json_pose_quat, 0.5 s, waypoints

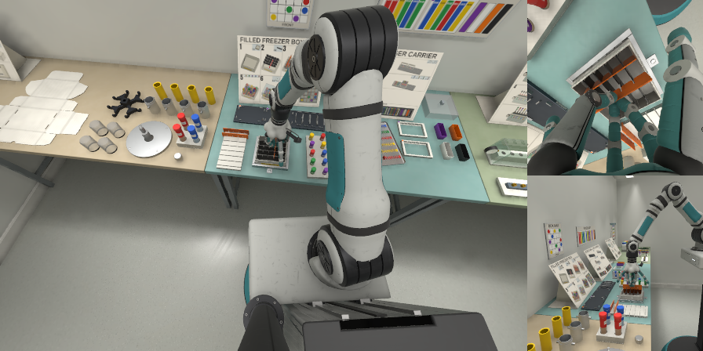R 546 108 88, 1 4 -100, 17 99 4, 2, tips 0 -8 146, 102 -33 138, 6 7 147, -6 7 147, -102 -33 138. Base. Camera 6 185 855, 45 -2 -89, -5 -100 0
{"arm": {"position": [0.546, 0.108, 0.088], "rotation": [0.002, 0.083, 0.996, 0.018], "gripper": 0.002, "thumb": [0.000, -0.008, 0.146], "index": [0.102, -0.033, 0.138], "middle": [0.006, 0.007, 0.147], "ring": [-0.006, 0.007, 0.147], "little": [-0.102, -0.033, 0.138]}, "base": [0.000, 0.000, 0.000]}

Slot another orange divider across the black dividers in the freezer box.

{"arm": {"position": [0.547, 0.108, 0.076], "rotation": [-0.002, 0.088, 0.996, 0.013], "gripper": 0.000, "thumb": [0.000, -0.005, 0.145], "middle": [0.002, 0.003, 0.144], "ring": [-0.003, 0.003, 0.144]}}
